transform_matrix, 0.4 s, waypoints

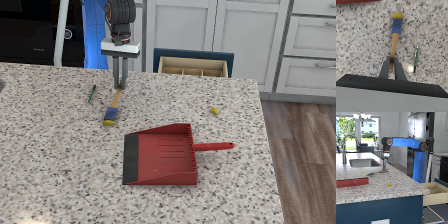R 443 -517 972, 0 -12 -99, -99 11 -1, 16. Camera 660 -1980 1849, -2 83 -56, 100 6 5
matrix: -0.113 -0.994 -0.002 0.443 -0.987 0.113 -0.118 -0.517 0.117 -0.011 -0.993 0.972; gripper: 0.016

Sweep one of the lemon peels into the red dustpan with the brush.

matrix: -0.077 -0.997 -0.010 0.437 -0.990 0.078 -0.121 -0.520 0.121 0.001 -0.993 0.972; gripper: 0.000
